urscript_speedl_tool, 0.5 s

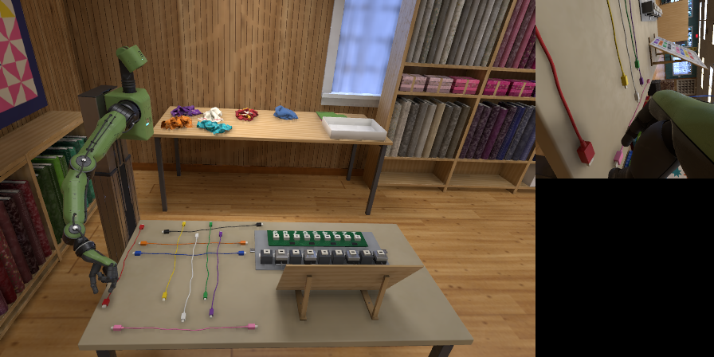R -516 897 799, 11 71 -70, 99 0 16, 18, tips 15 24 124, 15 70 125, 6 44 75, -10 40 66. Base. Camera 1801, 3 47 88, 100 -6 0

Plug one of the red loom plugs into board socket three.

speedl(in_tool([0.061, 0.003, 0.059, 0.12, -0.19, 0.11]), a=5)
rq_move(206)
set_thumb([0.000, 0.000, 0.000])
set_index([0.000, 0.000, 0.000])
set_middle([0.000, 0.000, 0.000])
set_ring([0.000, 0.000, 0.000])
set_base([0.000, 0.000, 0.000])
